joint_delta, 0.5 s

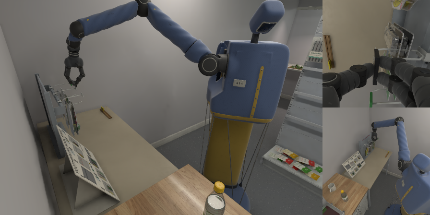R joints 12 129 -54 80 -56 31 108, 275 -1111 1215, -4 -22 -98, 81 -58 9, 2, tips 0 -13 176, 15 11 178, -15 11 178. Torso joints 748. Base. Camera 1246 -245 1582, -87 -23 -43, -26 96 2

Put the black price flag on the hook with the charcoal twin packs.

R502498499502500496501498t500514494i500490496m500490495 B500500500
